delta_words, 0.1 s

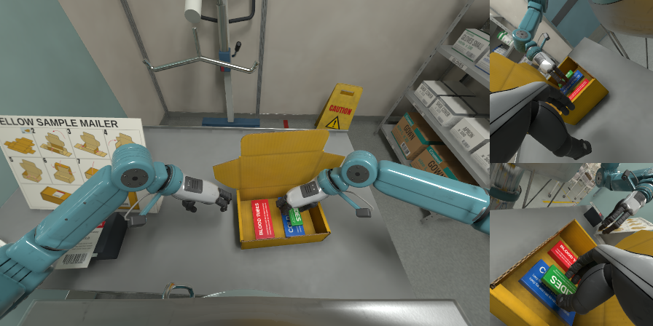R 145 534 241, -1 100 9, -99 0 -10, 30, tips 15 24 124, 21 69 125, 4 69 125. L -97 474 220, -1 100 8, -100 0 -10, 61, tips 15 -8 124, 21 -85 125, 4 -85 125. Base. Head 0 52. Camera 1452, 0 79 61, 100 0 0

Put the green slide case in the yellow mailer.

R down 19 tipaway 0 close 15t501508499i500494499m500497499 L right 0 open 1t500500500 B500500500
